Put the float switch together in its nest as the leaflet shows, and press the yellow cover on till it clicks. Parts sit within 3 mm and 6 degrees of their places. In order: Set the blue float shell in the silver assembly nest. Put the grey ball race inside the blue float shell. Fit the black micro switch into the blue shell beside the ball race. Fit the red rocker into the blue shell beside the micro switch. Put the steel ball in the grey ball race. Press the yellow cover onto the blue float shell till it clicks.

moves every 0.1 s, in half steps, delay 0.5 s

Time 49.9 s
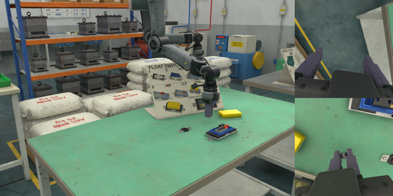C517 R576619566500600499451500413016e517537630 L597596770505600501512500401094e505537756

R509498421500428498500e524468416
R508500433500442500500e524466426
R508504446500458500500
R504508456500474500500
R501512475500486500500
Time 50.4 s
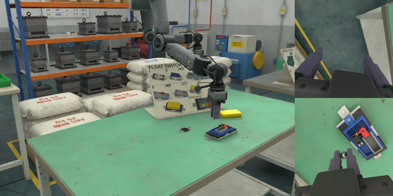C517 R579615543499600500523500403016e523534611 L597596770505600501512500401094e505537756

R502512489
R500508498
hold
hold
R500506500500498500500
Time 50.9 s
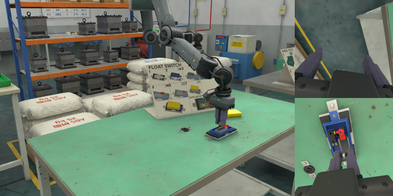C517 R581616527500600500561501421016e530525591 L597596770505600500512500401094e505537756

R500510500
R500510500
R500510500
R500508498
R500504498
